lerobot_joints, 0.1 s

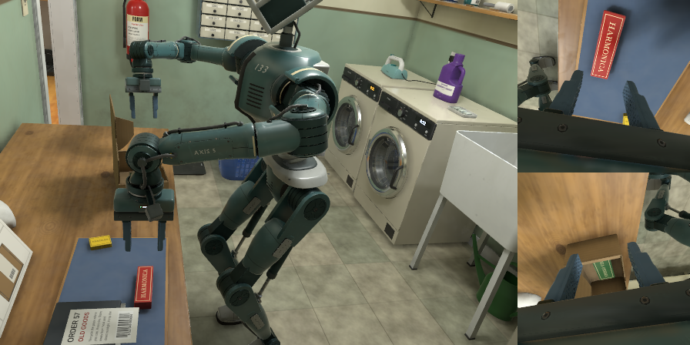R joints 76 62 -72 115 98 -83 -39, 408 -204 960, -1 33 -94, -100 -1 0, 60. L joints 107 63 -119 81 100 -78 -84, 490 438 918, 0 -1 -100, 99 -17 0, 52. Torso joints 376. Base. Camera 585 1139 1463, -38 -81 -45, -92 36 14
{"right_j1.pos": 76.0, "right_j2.pos": 61.8, "right_j3.pos": -72.1, "right_j4.pos": 114.8, "right_j5.pos": 98.5, "right_j6.pos": -82.9, "right_j7.pos": -39.0, "right_grip.pos": 54, "left_j1.pos": 107.2, "left_j2.pos": 63.0, "left_j3.pos": -119.4, "left_j4.pos": 81.4, "left_j5.pos": 100.3, "left_j6.pos": -77.6, "left_j7.pos": -84.5, "left_grip.pos": 48, "t1.pos": 376.1, "forward.pos": 0.0, "left.pos": 0.0, "turn_left.pos": 0.0}

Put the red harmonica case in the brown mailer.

{"right_j1.pos": 76.0, "right_j2.pos": 61.8, "right_j3.pos": -72.1, "right_j4.pos": 114.8, "right_j5.pos": 98.5, "right_j6.pos": -82.9, "right_j7.pos": -39.0, "right_grip.pos": 54, "left_j1.pos": 106.1, "left_j2.pos": 62.8, "left_j3.pos": -118.7, "left_j4.pos": 77.4, "left_j5.pos": 100.2, "left_j6.pos": -77.6, "left_j7.pos": -88.4, "left_grip.pos": 48, "t1.pos": 376.1, "forward.pos": 0.0, "left.pos": 0.0, "turn_left.pos": 0.0}
